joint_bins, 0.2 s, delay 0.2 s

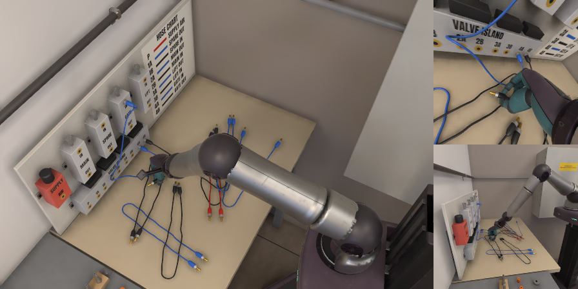R joints 3 67 -20 83 22 -2 26, 653 -200 14, 13 11 -99, 64 -77 -1, 3, tips 13 33 124, 16 58 125, 7 44 64, -10 42 57, -22 41 52. Torso joints 791. Base. Camera 245 507 1280, 16 -57 -80, -96 -27 0

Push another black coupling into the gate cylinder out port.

128 128 128 128 128 128 128 0 128 128 128 128 128 128 128 128 128 128 128 128 128 128 128 128 128 128 128
